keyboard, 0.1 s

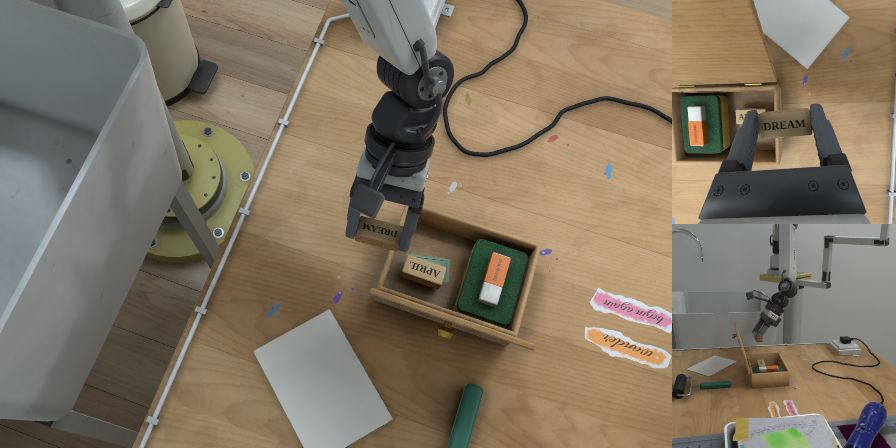R 44 729 271, -15 82 -55, -97 0 26, 49. Camera 1600, 0 93 36, 100 0 0

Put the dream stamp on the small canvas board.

> a17 f4 s12 q1 x9
